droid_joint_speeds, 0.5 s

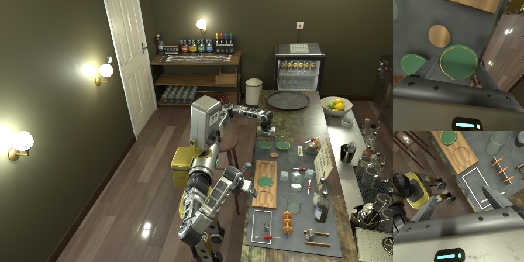R joints 135 83 -88 127 134 -93 -12, 276 -233 223, 18 47 -87, 93 -36 0, 110. L joints 119 79 -106 112 99 -99 -58, 368 373 70, 0 1 -100, -100 2 0, 89. Torso joints 479. Base. Camera 361 -1300 1249, -22 82 -54, 98 20 -8

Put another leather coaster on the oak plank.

[0.00, 0.00, 0.00, 0.00, 0.00, 0.00, 0.00, 0.00, -0.01, -0.63, -0.02, 0.18, 0.21, 0.28, 0.74, 0.23, -0.001, 0.000, 0.000, 0.000]
